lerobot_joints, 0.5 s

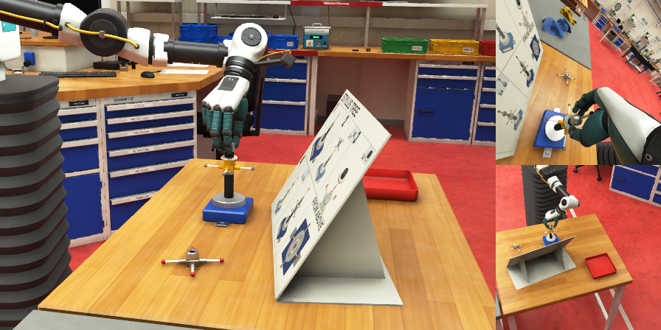R joints 70 -7 17 -34 -106 121, 603 -259 156, 0 0 -100, -47 -88 0, 26, tips 15 26 124, 24 67 126, 7 68 125, -10 40 66, -21 39 60. Torso joints 408. Base. Camera 619 -1398 437, 2 96 -28, 100 -1 2
{"j1.pos": 69.7, "j2.pos": -6.9, "j3.pos": 16.6, "j4.pos": -33.8, "j5.pos": -106.5, "j6.pos": 121.1, "grip.pos": 27, "thumb_x.pos": 15.2, "thumb_y.pos": 26.1, "thumb_z.pos": 124.1, "index_x.pos": 24.1, "index_y.pos": 66.8, "index_z.pos": 125.7, "middle_x.pos": 6.6, "middle_y.pos": 67.6, "middle_z.pos": 125.2, "ring_x.pos": -9.7, "ring_y.pos": 40.0, "ring_z.pos": 65.8, "little_x.pos": -21.4, "little_y.pos": 38.7, "little_z.pos": 59.7, "t1.pos": 408.1, "forward.pos": 0.0, "left.pos": 0.0, "turn_left.pos": 0.0}

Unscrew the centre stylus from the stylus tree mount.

{"j1.pos": 69.0, "j2.pos": -7.0, "j3.pos": 17.8, "j4.pos": -34.2, "j5.pos": -106.6, "j6.pos": 120.0, "grip.pos": 16, "thumb_x.pos": 15.3, "thumb_y.pos": 30.1, "thumb_z.pos": 124.1, "index_x.pos": 24.2, "index_y.pos": 60.4, "index_z.pos": 125.7, "middle_x.pos": 6.6, "middle_y.pos": 61.6, "middle_z.pos": 125.3, "ring_x.pos": -9.8, "ring_y.pos": 40.0, "ring_z.pos": 65.7, "little_x.pos": -21.2, "little_y.pos": 38.6, "little_z.pos": 59.8, "t1.pos": 408.1, "forward.pos": 0.0, "left.pos": 0.2, "turn_left.pos": 0.0}
